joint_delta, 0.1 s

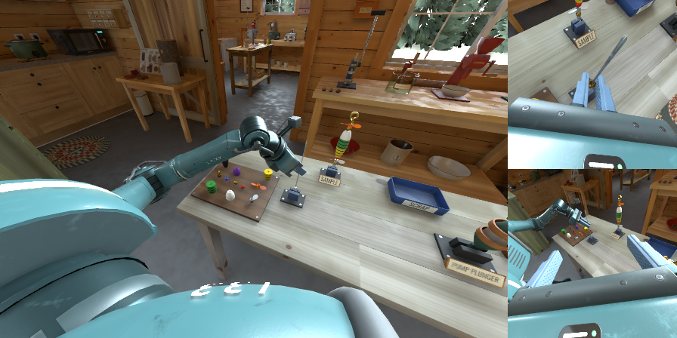R joints 1 54 61 130 -54 89 -15, 288 -308 364, 54 79 -28, 83 -56 3, 110. L joints 47 40 -43 116 -124 72 12, 512 98 132, 51 -49 -71, -69 -72 0, 13. Torso joints 350. Base. Head 28 41. Camera 104 40 474, 66 35 -66, 47 -88 0

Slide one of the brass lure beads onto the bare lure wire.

L453503484487465450485487 B500500500 E499500
